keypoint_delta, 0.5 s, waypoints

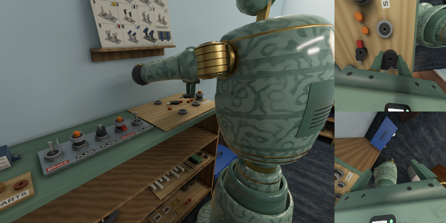R 532 193 1096, 0 100 -1, 99 0 11, 110. L 124 278 866, 1 100 0, 37 0 -93, 38. Base. Camera 371, -1 40 92, 100 2 0

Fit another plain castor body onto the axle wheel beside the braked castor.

R500500500500500500500500500 L396484429469499506526500493 B500500500
